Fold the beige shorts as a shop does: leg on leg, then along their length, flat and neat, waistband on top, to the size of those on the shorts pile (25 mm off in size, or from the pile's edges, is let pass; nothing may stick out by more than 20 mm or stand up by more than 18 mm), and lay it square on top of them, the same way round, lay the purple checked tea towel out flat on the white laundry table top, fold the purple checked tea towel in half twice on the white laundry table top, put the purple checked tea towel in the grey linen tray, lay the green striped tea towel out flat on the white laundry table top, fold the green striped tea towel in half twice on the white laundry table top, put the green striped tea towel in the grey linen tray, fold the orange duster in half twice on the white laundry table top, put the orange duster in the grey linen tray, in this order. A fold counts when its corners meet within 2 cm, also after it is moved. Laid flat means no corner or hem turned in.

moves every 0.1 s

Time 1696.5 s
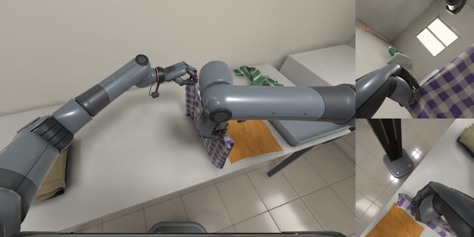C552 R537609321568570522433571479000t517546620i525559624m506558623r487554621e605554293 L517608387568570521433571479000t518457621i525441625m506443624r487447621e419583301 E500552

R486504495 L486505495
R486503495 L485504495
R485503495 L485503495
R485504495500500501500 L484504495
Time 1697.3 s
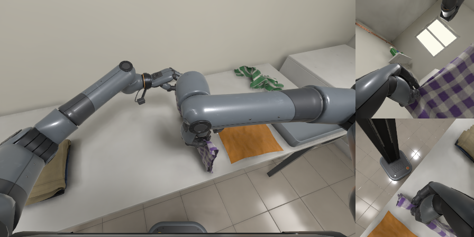C552 R524613317567571522432571479000t517546620i525559624m506558623r487554621e595557301 L504612382568570521433571479000t518457621i525441625m506443624r487447621e410586294 E500552

R486504495 L485504495e490499494
R486505495 L486505495
R486505495 L486505495
R486505495 L486505495
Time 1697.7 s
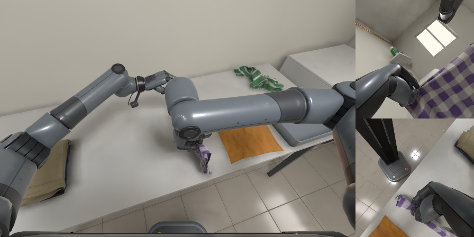C552 R517615315567571522432571479000t517546620i525559624m506558623r487554621e590560304 L497614380568570521433571479000t518457621i525441625m506443624r487447621e406586291 E500552

R486506495 L486506495
R486506496 L487506496
R487507496 L487507496
R487508495 L487507496
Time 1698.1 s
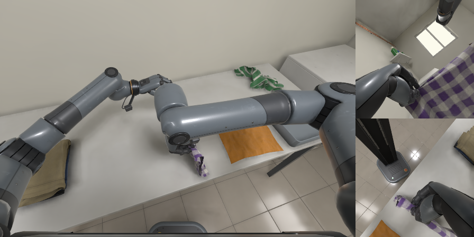C552 R511618313567571522432571479000t517546620i525559624m506558623r487554621e584562307 L491617379568570521433571479000t518457621i525441625m506443624r487447621e404588288 E500552

R487508495 L487508495
R488508496 L488508496
R489508496 L489508496
R491507497 L491507497
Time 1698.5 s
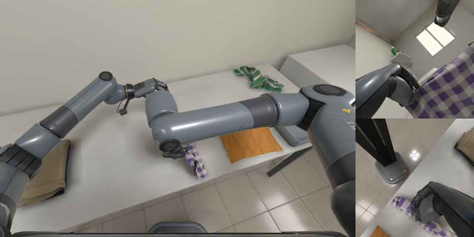C552 R506622312567571522432571479000t517546620i525559624m506558623r487554621e579565308 L486621377568570521433571479000t518457621i525441625m506443624r487447621e402590285 E500552

R493505498 L493506498
R496504498 L495504498
R498502499
hold
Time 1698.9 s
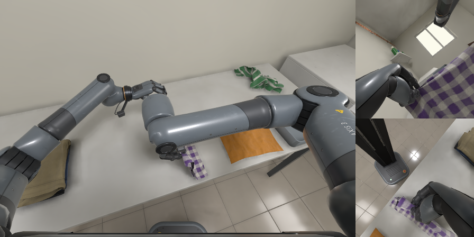C552 R504623311567571522432571479000t517546620i525559624m506558623r487554621e577566309 L484622376568570521433571479000t518457621i525441625m506443624r487447621e401590284 E500552

hold
hold
L500500500
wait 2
R497502498 L497503499e497497500
R493506497 L493506497e496498498
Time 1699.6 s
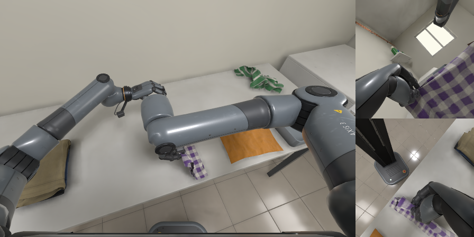C552 R503624311567571522432571479000t517546620i525559624m506558623r487554621e576566309 L483623376568571521433571479000t518457621i525441625m506443624r487447621e401590284 E500552

R488510496 L489510496e497502495
R485512495 L486513495e498504493
R485513495 L484514495e498505492
R485513495499501500500 L484513494
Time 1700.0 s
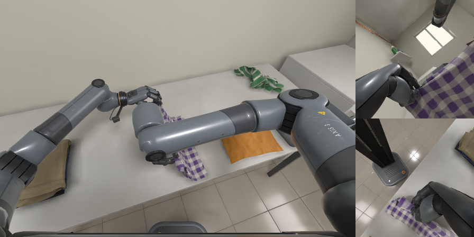C552 R497629309567571521432571479000t517546620i525559624m506558623r487554621e570569310 L477629374568570522433571479000t518457621i525441625m506443624r487447621e400591281 E500552

R485513494 L485513495499500501500
R486513495500500500500 L486514495
R485514495 L485514495
R485514495 L485514494
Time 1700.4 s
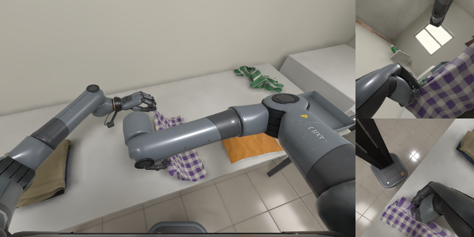C552 R491635306568570521433571479000t517546620i525559624m506558623r487554621e563573310 L471635372567571521432570478000t518457621i525441625m506443624r487447621e399593278 E500552

R485514495 L485514495
R485514495 L486515495
R486514495 L486515495
R486514495 L486513495
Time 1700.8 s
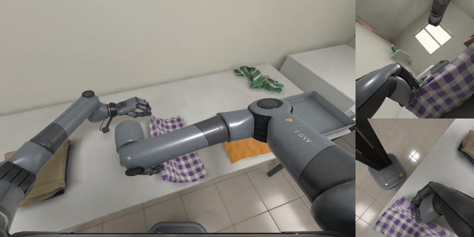C552 R484641305568570521433571479000t517546620i525559624m506558623r487554621e556576309 L464641370567571521432570478000t518457621i525441625m506443624r487447621e399595276 E500552

R485515495 L485514495
R485514495 L485515495
R486514495 L485514495
R486514495 L486514495
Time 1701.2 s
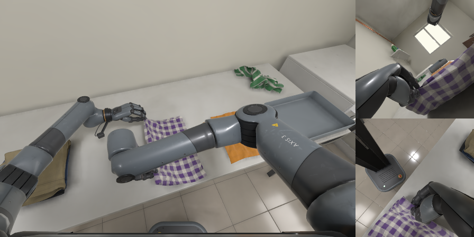C552 R478647303568570521433571479000t517546620i525559624m506558623r487554621e549579307 L458647368567571521432570478000t518457621i525441625m506443624r487447621e400597275 E500552

R486514495 L486514495e501500501
R485514495 L486514495e501500502
R485515495 L486514495e503501502
R486515495 L486515495e504502502
